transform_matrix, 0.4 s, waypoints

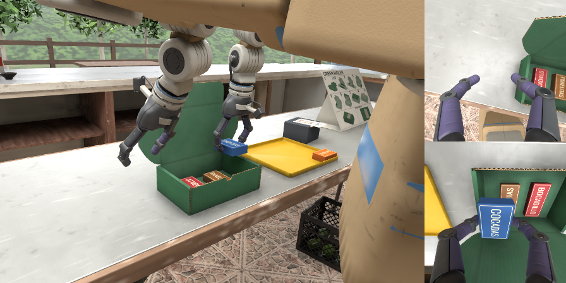R 472 -225 911, 15 -5 -99, 28 96 0, 49, tips 0 -33 146, 0 33 146. L 511 52 955, 53 -3 -85, -1 -100 3, 58, tips 0 37 146, 0 -37 147. Base. Camera 62 430 1183, 55 -77 -32, -80 -60 4
right matrix: -0.948 0.283 0.146 0.472 0.279 0.959 -0.047 -0.225 -0.154 -0.004 -0.988 0.911; gripper: 0.049; thumb: 0.000 -0.033 0.146; index: 0.000 0.033 0.146
left matrix: 0.851 -0.009 0.525 0.511 0.009 -0.999 -0.033 0.052 0.525 0.033 -0.850 0.955; gripper: 0.058; thumb: 0.000 0.037 0.146; index: 0.000 -0.037 0.147
base: 0.000 0.000 0.000

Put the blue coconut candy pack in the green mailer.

right matrix: -0.947 0.256 0.196 0.479 0.251 0.967 -0.052 -0.189 -0.202 0.000 -0.979 0.867; gripper: 0.034; thumb: 0.000 -0.016 0.142; index: 0.000 0.009 0.139
left matrix: 0.850 -0.010 0.526 0.511 0.010 -0.999 -0.034 0.053 0.526 0.034 -0.850 0.955; index: 0.000 -0.037 0.146
